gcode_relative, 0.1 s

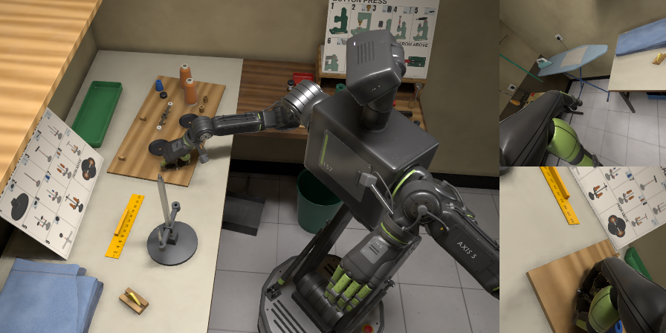R 299 -557 7, -8 -18 -98, 92 -38 -1, 8, tips 17 30 106, 18 63 107, 6 44 74, -10 40 66, -21 39 60. L 341 257 448, 0 -1 -100, -100 0 0, 96, tips 15 12 123, 21 -106 124, 4 -106 125, -13 -107 122, -28 -104 102. Base. Camera 793 489 1311, -41 -52 -75, -80 60 2

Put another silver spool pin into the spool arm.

T1 G91 G1 X0.0 Y0.0 Z0.0 A0.0 B0.0 C0.0 S4.3
T1 M100 (thumb) 0.3 5.0 -0.1
T1 M100 (index) 0.7 -4.0 0.7
